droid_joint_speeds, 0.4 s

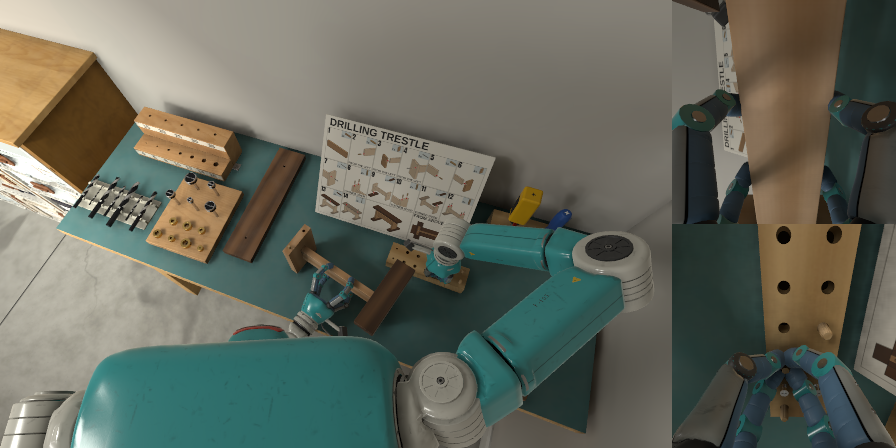R joints 68 78 -103 116 -105 52 -53, 346 -378 49, -1 0 -100, 33 -94 0, 2, tips 0 -7 123, 8 0 124, 0 9 124, -8 0 123. L joints -1 -1 -59 87 -102 -20 146, 340 -128 72, 77 -64 1, -44 -54 -71, 78, tips 0 48 123, 44 0 123, 0 -43 122, -49 0 122. Torso joints 571. Base. Camera 28 -166 1025, 44 4 -90, -4 -100 -7

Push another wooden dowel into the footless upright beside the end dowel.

[0.01, 0.01, 0.00, 0.01, 0.01, 0.01, -0.01, 1.00, 0.000, 0.009, -0.010, -0.014, 0.000, -0.016, 0.000, -0.016, -0.019, 0.014, 0.000, -0.015, 0.00, 0.00, 0.00, 0.00, 0.00, 0.00, 0.00, 0.50, 0.000, 0.000, 0.000, 0.000, 0.000, 0.000, 0.000, 0.000, 0.000, 0.000, 0.000, 0.000, 0.000, 0.000, 0.000, 0.000]
